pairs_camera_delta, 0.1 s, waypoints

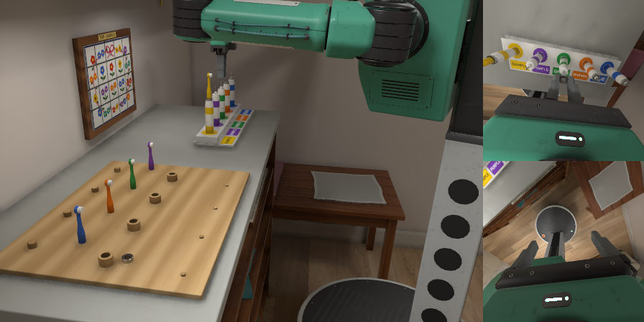R 310 -420 1289, -1 93 37, 53 -31 79, 110. L -62 -277 1348, -2 93 37, 17 -37 91, 17. Base. Camera 426, 2 -93 -38

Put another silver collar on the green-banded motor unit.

R: position x=+0 y=+0 z=+0 rotation rx=+0.1 ry=+0.0 rz=+0.0 | L: position x=-1 y=+8 z=+4 rotation rx=+0.0 ry=+0.1 rz=-0.3 grip=-16 | base forward=+0 left=+0 turn_left=+0.0
